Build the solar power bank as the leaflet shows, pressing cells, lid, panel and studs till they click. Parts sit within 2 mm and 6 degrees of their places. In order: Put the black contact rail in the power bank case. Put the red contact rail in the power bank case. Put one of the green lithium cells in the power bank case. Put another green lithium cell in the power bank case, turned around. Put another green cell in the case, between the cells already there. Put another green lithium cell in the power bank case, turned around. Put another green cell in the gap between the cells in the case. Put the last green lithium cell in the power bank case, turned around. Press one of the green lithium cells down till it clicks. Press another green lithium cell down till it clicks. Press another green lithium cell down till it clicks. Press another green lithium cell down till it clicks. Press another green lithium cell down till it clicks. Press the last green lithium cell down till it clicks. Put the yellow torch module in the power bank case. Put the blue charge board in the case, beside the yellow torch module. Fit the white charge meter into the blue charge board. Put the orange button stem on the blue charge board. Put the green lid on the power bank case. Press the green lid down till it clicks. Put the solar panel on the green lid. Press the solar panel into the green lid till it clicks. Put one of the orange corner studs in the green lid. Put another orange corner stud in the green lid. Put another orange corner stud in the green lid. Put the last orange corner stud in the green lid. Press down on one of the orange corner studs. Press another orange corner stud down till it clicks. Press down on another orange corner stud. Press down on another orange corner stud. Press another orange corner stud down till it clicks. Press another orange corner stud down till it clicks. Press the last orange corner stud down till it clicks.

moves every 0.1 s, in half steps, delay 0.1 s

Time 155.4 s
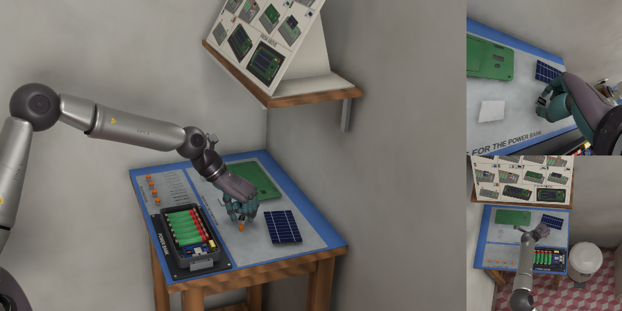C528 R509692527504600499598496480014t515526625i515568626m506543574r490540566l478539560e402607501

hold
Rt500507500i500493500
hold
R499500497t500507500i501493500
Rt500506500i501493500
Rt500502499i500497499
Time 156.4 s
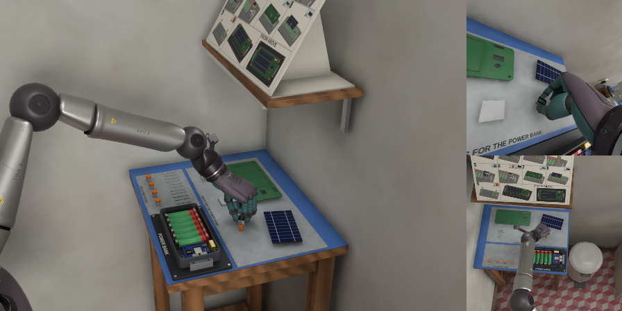C528 R509692527504600499598496480004t515532625i516560626m506544573r490540565l479539558e402607501

R496456494499498502500
R484440476498492504500
R467436449496480505500t501507499m500500498r500501499l500500499
R448450422494470508500
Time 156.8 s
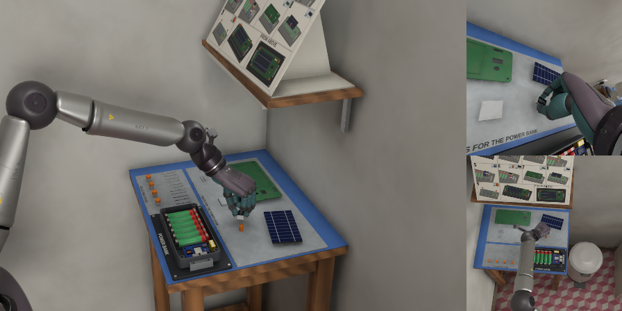C528 R508686526503600499598497481004t515533624i516560626m506544570r490540562l479540556e401605499

R434468403494460510500
R427486394491456511500
R423496392491454511500
R424502395490456509500
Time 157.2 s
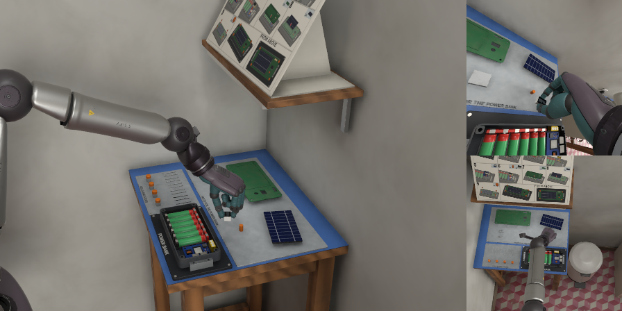C528 R497680510498600495600502504004t515533625i516560626m507544568r490541561l479540555e394591477

R427506398490458509500
R439514416491464507500
R457520441494474504500
R477520467497486503500
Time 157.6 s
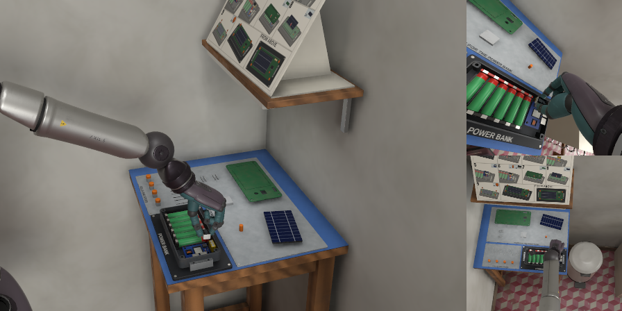C528 R486681494496599489596507526004t515533625i516560626m507544568r490541561l479540555e388586463

R489512485
hold
hold
R499500497
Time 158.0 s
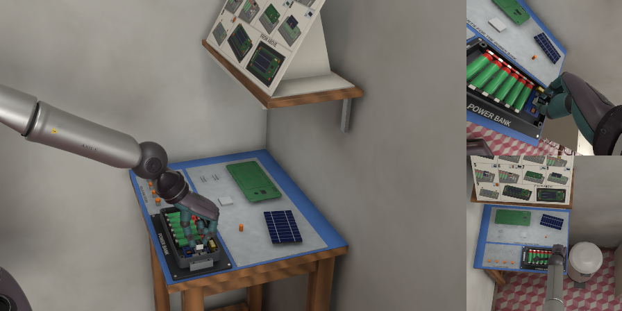C528 R483683491495599487595508530004t515533625i516560626m507544568r490541561l479540555e388586462

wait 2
R499506497499504502500
R499510497500510504500
R501512498
R501510498
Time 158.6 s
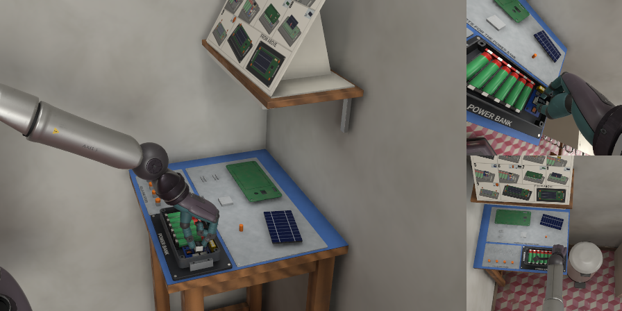C528 R483685491494599487596510527004t515533625i516560626m507544568r490541561l479540555e388586463

hold
R500504500
hold
R501500503
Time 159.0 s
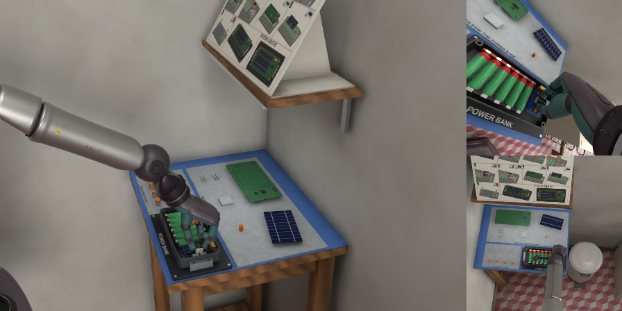C528 R484686491493599488596510526004t515533625i516560626m507544568r490541561l479540555e389586464

hold
R500500500
Rt502507498i501495499
hold
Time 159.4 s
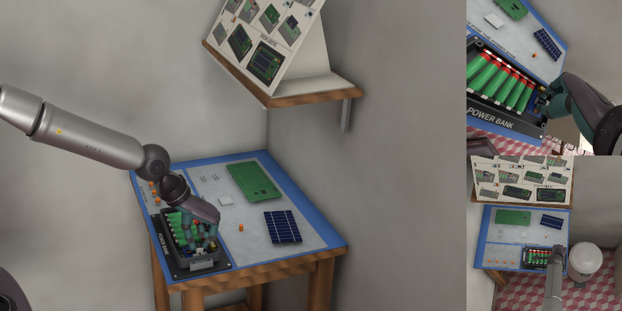C528 R484686492493599488596510526004t515533625i516559626m507544568r490541561l479540555e390586464

hold
R498494499
R498490499
hold
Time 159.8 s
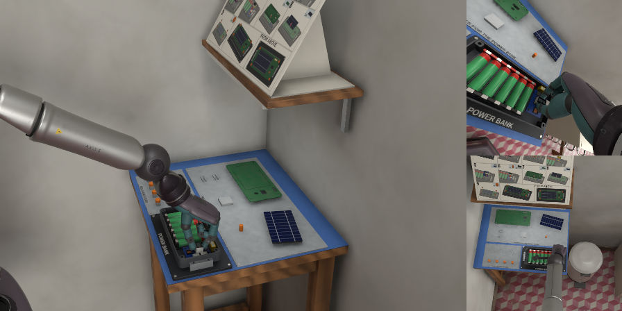C528 R484686492493599488596510526004t516533625i516560626m507544568r490541561l479540555e390586464

R501494498
hold
hold
hold
R498500495501494498500
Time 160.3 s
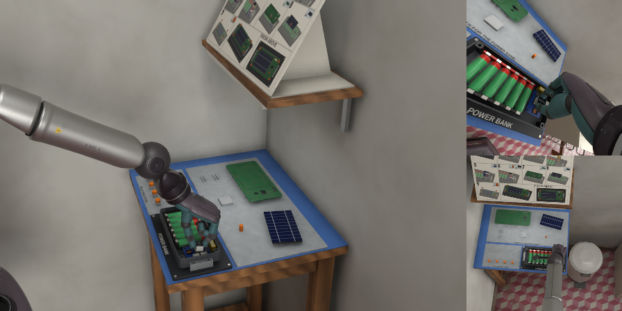C528 R484685492493599488596510526004t516533625i516560626m507544568r490541561l479540555e389586464

R496502494502488494500
R496504494
R498506495
R499504497
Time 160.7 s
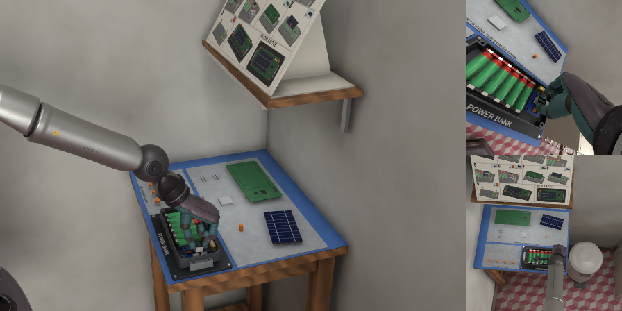C528 R484685491495599488595508530004t516533625i516560626m507544568r490541561l479540555e389586462

R501502498500498500500
R502500501
R501500503
hold
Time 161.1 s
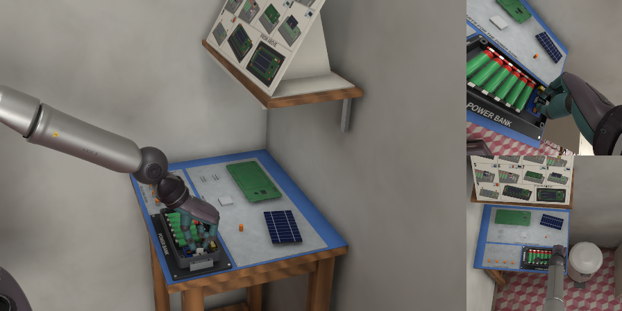C528 R484686491496599488595508531004t516533625i516560626m507544568r490541561l479540555e389586462

hold
hold
hold
R501496498
R501492498
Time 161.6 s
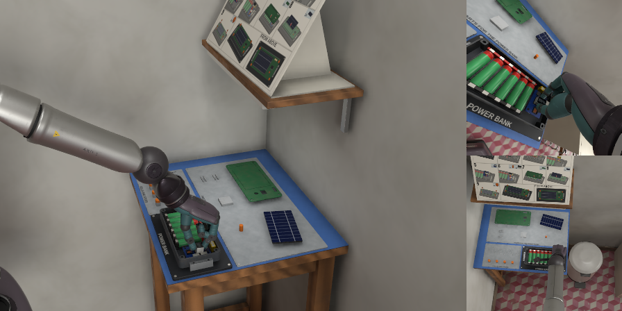C528 R484686492496599488595508531004t516533625i516560626m507544568r490541561l479540555e389586463

R501490498
hold
hold
hold
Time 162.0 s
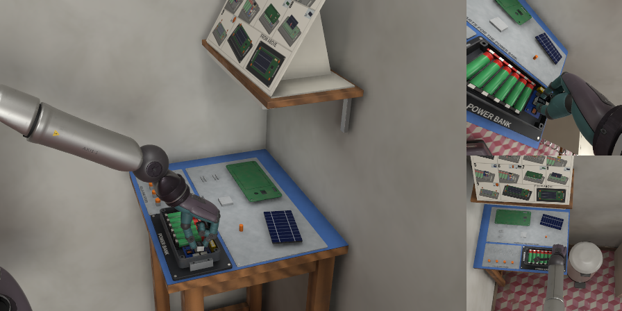C528 R484685492496599488595508531004t516533625i516560626m507544568r490541561l479540555e389586462

R497502497
R496504494503502499500
R496506494
R498506495
R501504498
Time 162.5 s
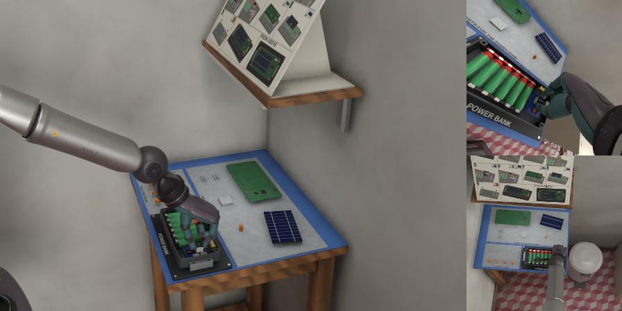C528 R484685491496599489595507531004t516533625i516560626m507544568r490541561l479540555e389586462

hold
R502502501
hold
R501500503
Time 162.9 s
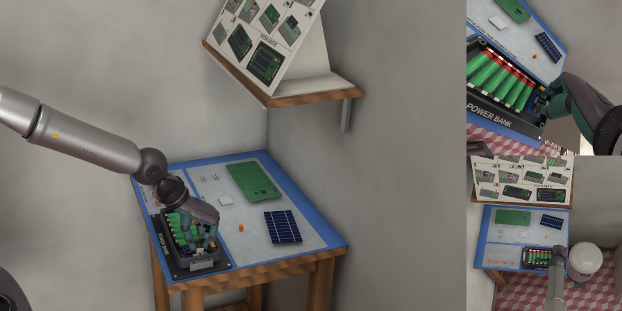C528 R484686491496599489595507531004t516533625i516560626m507544568r490541561l478540555e389586462

hold
hold
hold
R500496500
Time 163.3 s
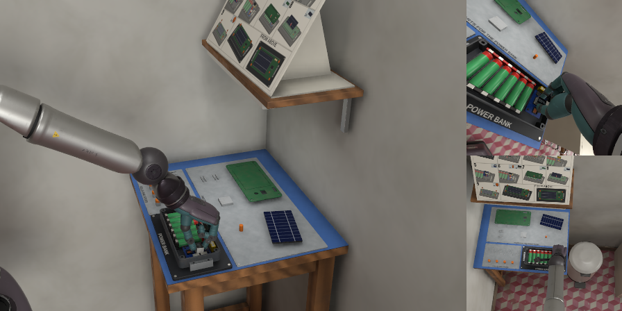C528 R484686491496599489595507531004t515532625i516559626m507544568r490541561l479540555e389586462

R500492500
hold
hold
R499496497
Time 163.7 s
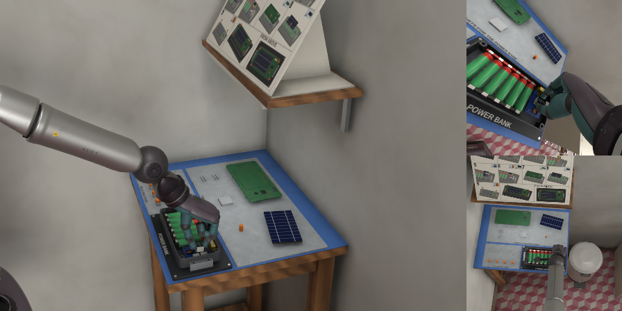C528 R484685492496599489595507531004t516532625i516559626m507544568r490541561l479540555e389586462

hold
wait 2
R497500497
R495500496500502500500
hold
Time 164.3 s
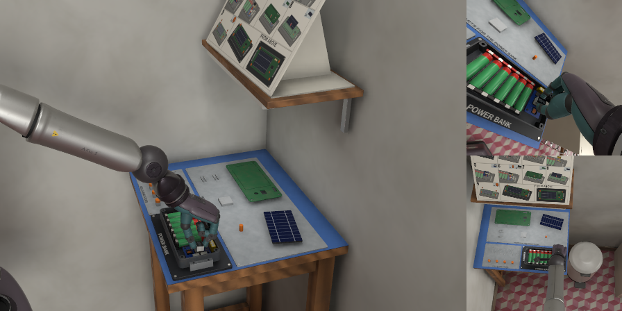C528 R484685491496599489595507531004t516533625i516560626m507544568r490541561l479540555e389586462

R497500497
R499502497
R499504497
R500504500
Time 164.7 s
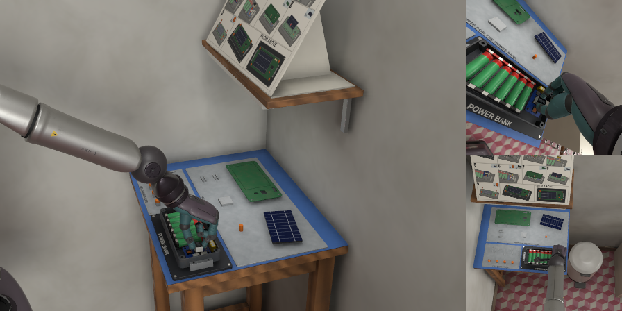C528 R484685491496599489595507530004t516533625i516560626m507544568r490541561l478540555e388586462

hold
R502500501
R502500501
hold
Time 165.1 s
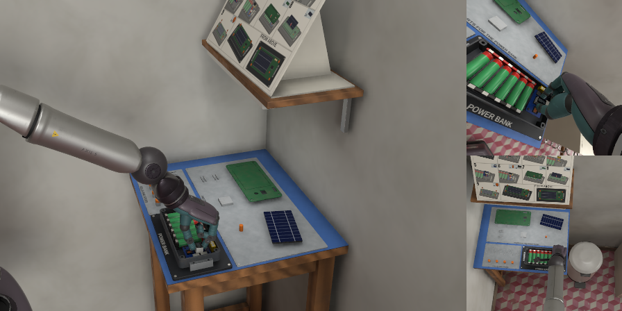C528 R484686491496599489595507530004t516533625i516560626m507544568r490541561l479540555e389586462

hold
Rt500505499i500495499
Rt500502500i500498500
Rt500499500i500501500
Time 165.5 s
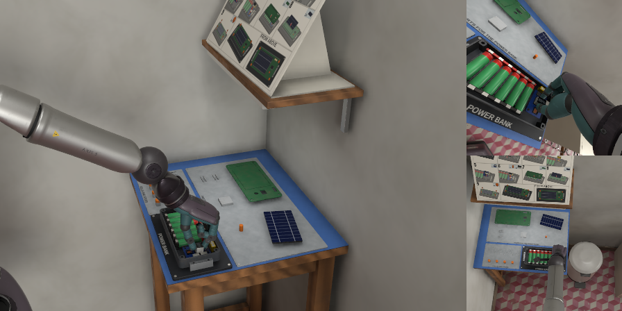C528 R484686492496599489595507530004t515532625i516560626m507544568r490541561l479540555e389586462

Rt500497500i500504500
R498500499t501495499i500506499
Rt500496499m500500502r500500502l500500502
Rt499499499m500499503r500499503l500499502
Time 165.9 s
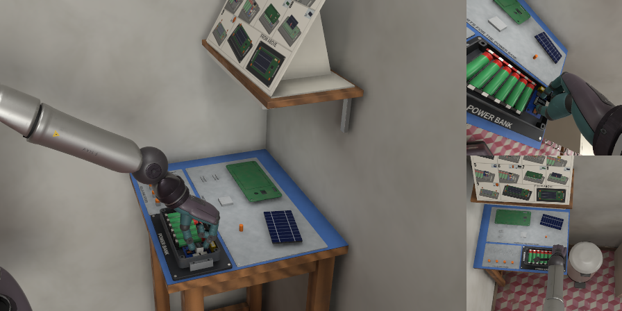C528 R484686492496599489595507530009t516529625i516563626m507544568r490541561l479540555e389586462

Rt499501500i499501500m500500505r500499503l501499503
R499498497i499500500m500500502l500500502
R499494497m500500502r500500502l500500502
R499490497m500500502
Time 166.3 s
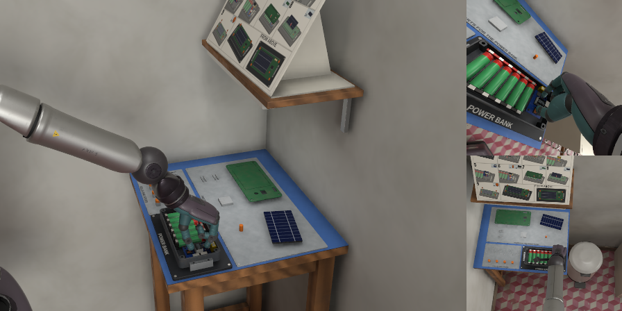C528 R484686492496599489595507530011t515528624i515566626m507543573r490540564l479539558e389586463

R501482498
R500476500
R498476499
R498482499
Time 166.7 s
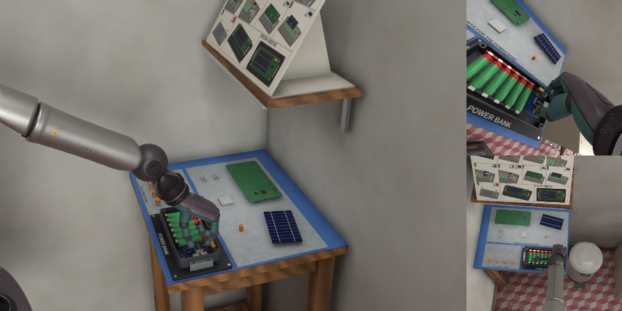C528 R484683492496599489595507530011t515528624i515566625m507543574r490540566l478539560e388586461

R499488497
hold
hold
hold
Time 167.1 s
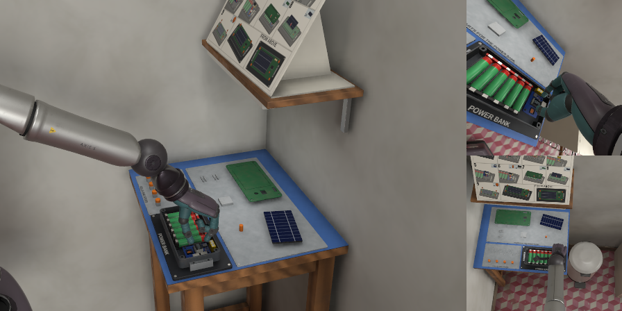C528 R484681492496599489595507530011t515528624i515566625m507543574r490540566l478539560e387585461

R511498511503488499500t500502500i500498500
R525498528505474498500t500501500i500499500
R547500550509454495500
R565500568511438494500
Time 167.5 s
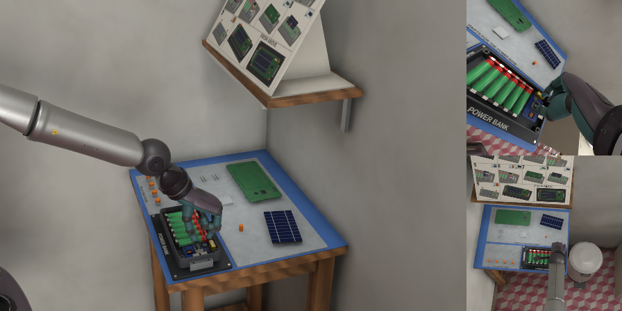C528 R487681496498600491591506541009t515530624i515565626m507543574r490540566l478539560e391586461

R577498580513426495500
R584500585517422496500
R583508582519422497500
R577516575518428499500
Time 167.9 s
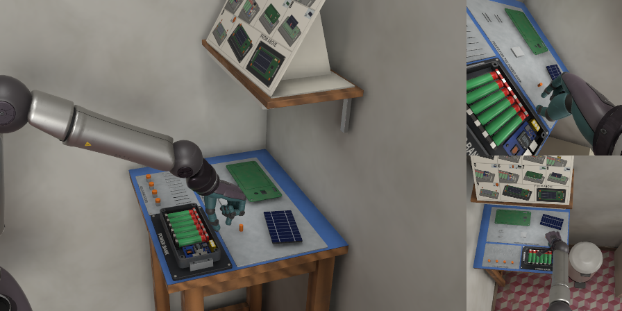C528 R499682508502600496570501571009t515530624i515565626m507543574r490540566l478539560e404589461

R555526555513446499500
R533530535509466499500
R513524516
hold
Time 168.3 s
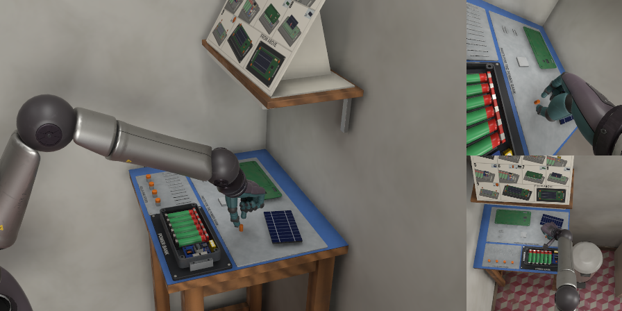C528 R508686517502600504546496588009t515530624i515565626m507543574r490540566l478539560e422597460

R502504501
R500500500
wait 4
R497498501
hold
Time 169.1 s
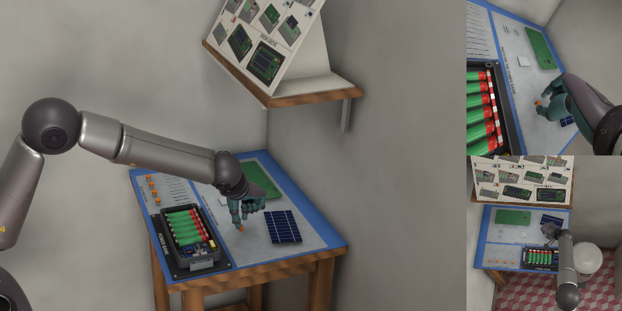C528 R508687517502600504545495589009t515530624i515565626m507543574r490540566l478539560e424599460

hold
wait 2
R499506497
R499514497
R499520497
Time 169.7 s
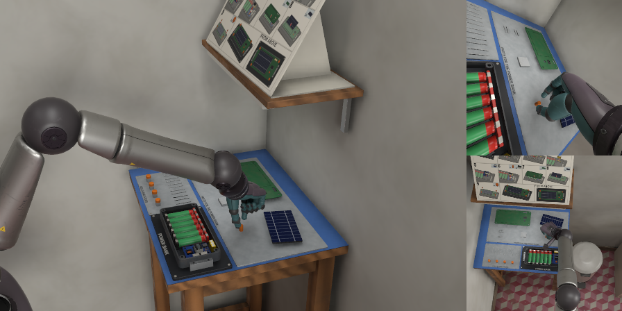C528 R508688518502600504545495589009t515530624i515565626m507543574r490540566l478539560e424599460

R498520499
R498514499
hold
hold
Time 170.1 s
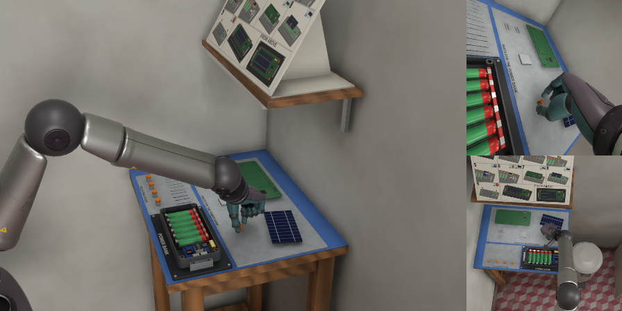C528 R508691518502600504545495589009t515530624i515565626m507543574r490540566l478539560e425600460

hold
hold
Rt500505500i501495500
hold
Rt500505500i501494500
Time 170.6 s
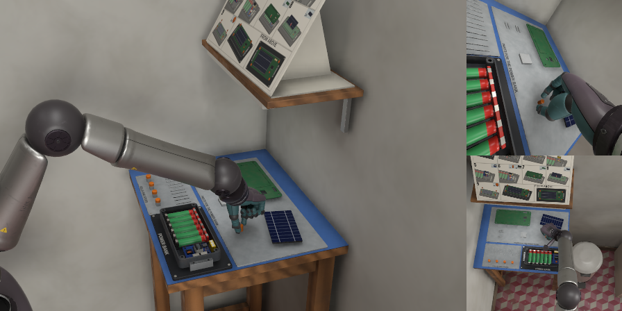C528 R508691518502600504545495589006t515532625i516562626m507543574r490540566l478539560e425600460

Rt500505500i500494500
Rt500505500i500495500
Rt500501499i500498499
Rt500503498i501496498m500500498r500500499l501500499
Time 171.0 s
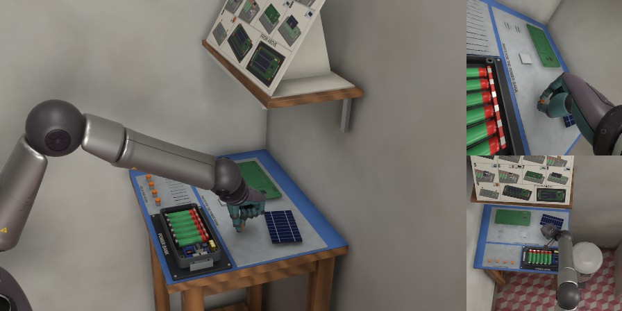C528 R508691518502600504545495589000t515536625i516558626m507543574r490540566l478539560e425600460

Rm500500497r500500498l501501498
R498496499t501505499i501495499r500500497
R498492499m500500497l500500498
R497480497
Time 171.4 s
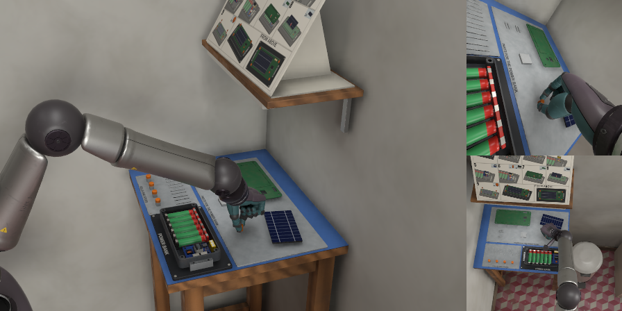C528 R508691518502600504545495589000t515536624i516557626m507543572r490540563l479540558e425600460

R496460494500498500500t500505499r499501498l500500498
R482444482500494500500
R460438462500486500500
R436450441500478500500e445464466
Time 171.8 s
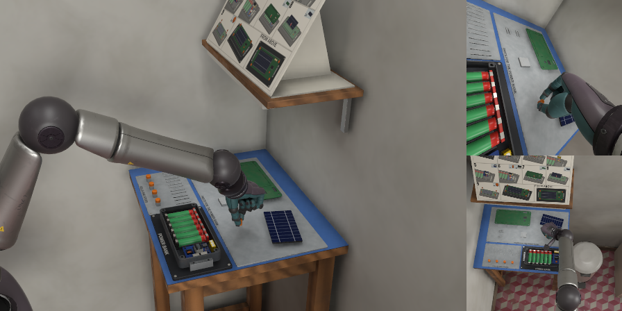C528 R507684516502600504544495590000t515536625i516557626m507543570r490541561l479540556e423598459

R419470423500474500500e441464460
R409486417502470501500e441468460
R406496413502468501500
R408500414500468500500
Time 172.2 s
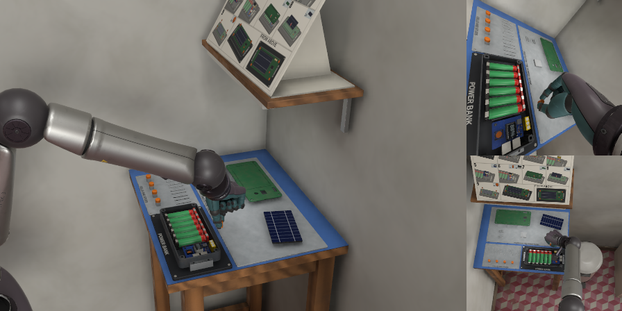C528 R492680502502600505528495596000t515536625i516557626m507543570r490541561l479540555e411591451

R414506421500472500500
R430512434499476502500
R450518453499484502500
R470518472499490502500
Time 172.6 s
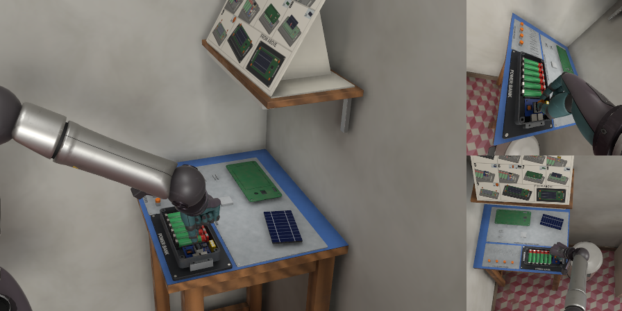C528 R481681492501600505515495599000t515536625i516557626m507543570r490541561l479540555e404588448

hold
hold
hold
hold
hold
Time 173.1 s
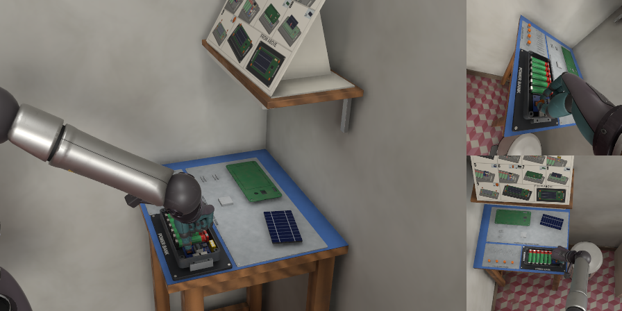C528 R478683490500600505512495599000t515536625i516557626m507543570r490541561l479540555e403588447

R499500497500496500500
R499500497500490500500
R501502498500484500500
R500502500500480500500
R500502500500480500500
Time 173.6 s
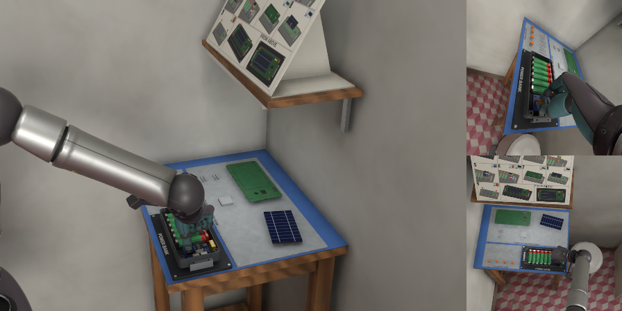C528 R478683489500600505506495600000t515536625i516557626m507543570r490541561l479540555e405588447

R498502499500478500500t501505499m500500499
R498500499500478500500
R498500499500478500500
R498500499500478500500
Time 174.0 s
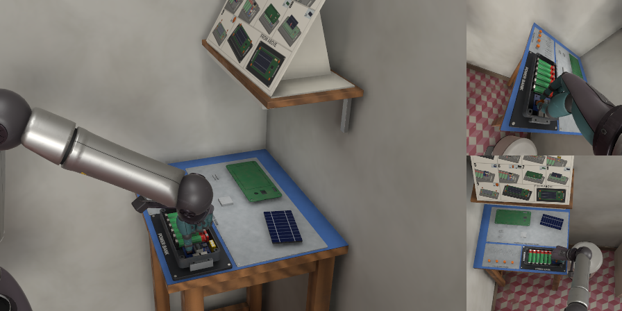C528 R478683490499600505494495600000t515536625i516557626m507543569r490541561l479540555e408590447

R498502499499476502500
R498504499499476502500
R500502500500478500500
R498504499500478500500
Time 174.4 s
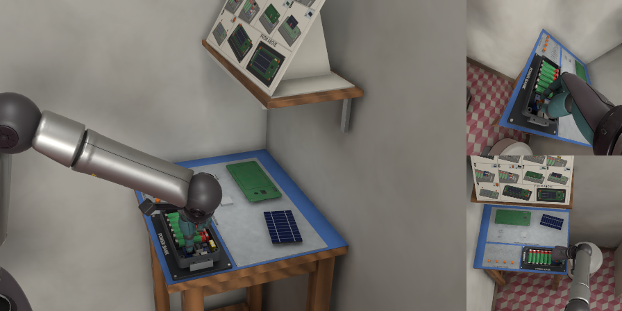C528 R478684490498600504479496598000t515536625i516557626m507543569r490541561l479540555e413592446

R498504499502480501500
R498508499500484500500
R498508499500490500500
R497506501
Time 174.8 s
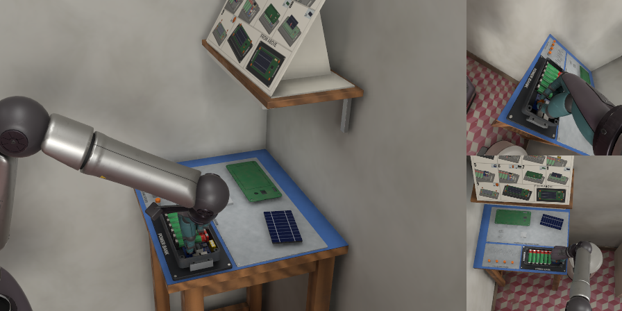C528 R478685490498600504471495595000t515536625i516557626m507543569r490541561l479540555e415593446

hold
hold
R500500500
hold
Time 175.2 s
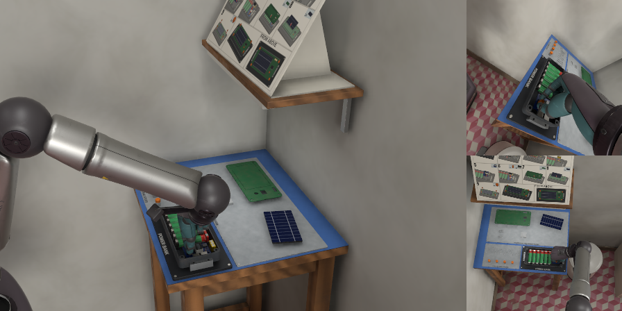C528 R478686490498600504469495595000t515536625i516557626m507543569r490541561l479540555e416593446

hold
R498500499t501502499i500498499
Rt499500500i499500500
Rt500498500i500502500
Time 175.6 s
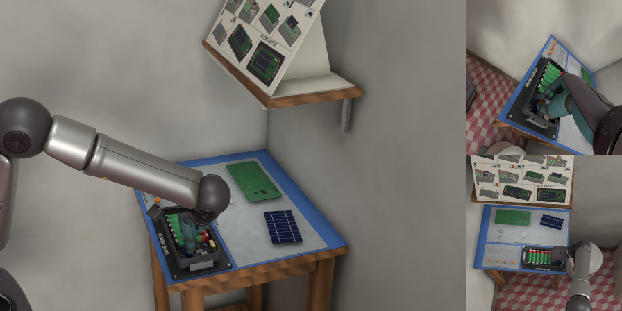C528 R478686490498600504469495595000t515535625i516557626m507543569r490541561l479540555e416593446

Rt500496500i500504500
Rt501495500i500506500m500500501r500500501l500500501
Rt500495500i499504500m500500502r500500502l500500502
Rm500499503r500499503l500499502
